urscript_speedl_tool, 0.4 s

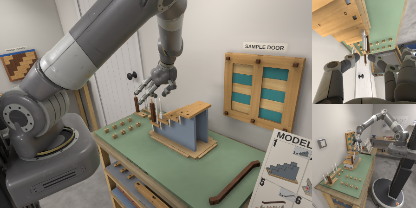R -21 365 939, -23 86 45, -94 -7 -34, 22, tips 0 -25 175, 30 107 170, 0 21 178, -30 107 171. Base. Camera 647, -4 41 91, 99 11 0

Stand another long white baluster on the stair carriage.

speedl(in_tool([-0.147, -0.052, 0.064, 0.11, 0.10, 0.28]), a=5)
rq_move(207)
set_thumb([0.000, 0.000, 0.000])
set_index([0.000, 0.024, -0.018])
set_middle([0.000, 0.000, 0.000])
set_ring([0.000, 0.021, -0.018])
set_base([0.000, 0.000, 0.000])
